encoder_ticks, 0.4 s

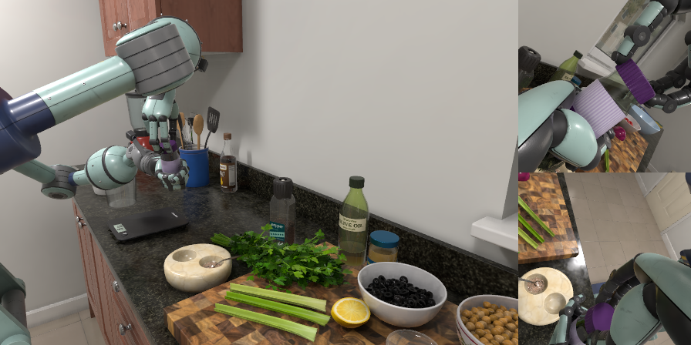R joints 114 14 -94 85 124 -112 -152, 472 -35 314, 16 23 -96, -68 -68 -27, 32, tips 15 23 124, 24 68 125, 6 71 125, -10 43 55. L joints 41 32 -46 111 97 -40 36, 456 -61 225, -46 -85 -26, -86 50 -12, 0, tips 22 -62 99, 23 -59 121, 5 -29 86, -8 -29 83. Torso joints 486. Camera 178 -847 486, 54 80 -28, 83 -56 -1
3345,2212,978,3018,3463,779,314,32,15,23,124,24,68,125,6,71,125,-10,43,55,2512,2408,1524,3311,3149,1598,2454,0,22,-62,99,23,-59,121,5,-29,86,-8,-29,83,486

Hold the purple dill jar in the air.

3408,2299,930,3076,3544,806,387,15,14,59,110,21,51,120,6,50,116,-10,43,55,2528,2403,1514,3301,3145,1584,2471,0,26,-84,79,21,-44,115,5,-25,77,-7,-24,73,486
